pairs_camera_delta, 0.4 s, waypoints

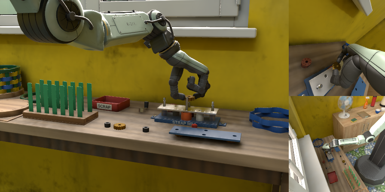R 141 14 984, 2 97 23, 98 -7 20, 14, tips 23 33 129, 26 77 131, 8 54 75, -14 52 68. Camera 304, 0 -97 -23

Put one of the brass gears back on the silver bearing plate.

position x=+0 y=+5 z=+0 grip=-14 thumb thumb_x=+2 thumb_y=+17 thumb_z=-8 index index_x=+2 index_y=-19 index_z=-10 middle middle_x=+0 middle_y=-1 middle_z=+1 ring ring_x=+0 ring_y=-1 ring_z=+1
